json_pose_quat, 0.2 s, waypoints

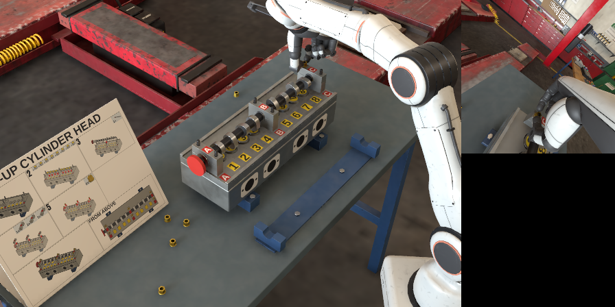R 374 -615 186, -1 0 -100, -57 -82 0, 5, tips 24 47 155, 25 85 157, 9 62 105, -14 57 94, -31 55 84. Base. Camera 478 805 1178, 5 -73 -68, -100 -7 0
{"arm": {"position": [0.374, -0.615, 0.186], "rotation": [0.000, 0.954, -0.299, -0.003], "gripper": 0.005, "thumb": [0.024, 0.047, 0.155], "index": [0.025, 0.085, 0.157], "middle": [0.009, 0.062, 0.105], "ring": [-0.014, 0.057, 0.094], "little": [-0.031, 0.055, 0.084]}, "base": [0.000, 0.000, 0.000]}

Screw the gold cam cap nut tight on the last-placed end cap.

{"arm": {"rotation": [0.001, 0.954, -0.299, -0.003], "gripper": 0.000, "thumb": [0.024, 0.053, 0.155], "index": [0.026, 0.079, 0.157], "middle": [0.009, 0.062, 0.104], "little": [-0.030, 0.056, 0.084]}}
